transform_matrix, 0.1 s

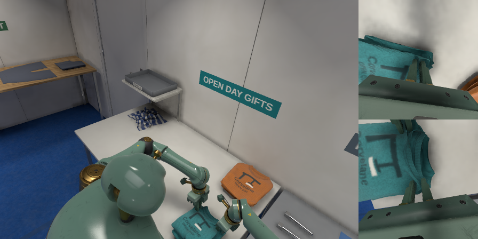R 476 -65 67, -3 27 -96, 100 7 -1, 17. L 466 68 63, -2 -14 -99, 100 8 -4, 8. Base. Camera -32 -299 997, 55 61 -56, 76 -64 5
right matrix: -0.064 0.998 -0.028 0.476 0.959 0.069 0.273 -0.065 0.274 -0.009 -0.962 0.067; gripper: 0.017
left matrix: -0.086 0.996 -0.024 0.466 0.987 0.082 -0.141 0.068 -0.138 -0.036 -0.990 0.063; gripper: 0.008
base: 0.000 0.000 0.000

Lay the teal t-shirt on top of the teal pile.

right matrix: -0.064 0.998 -0.028 0.480 0.960 0.069 0.273 -0.065 0.274 -0.009 -0.962 0.067; gripper: 0.019
left matrix: -0.087 0.996 -0.025 0.469 0.987 0.082 -0.140 0.068 -0.138 -0.037 -0.990 0.063; gripper: 0.017
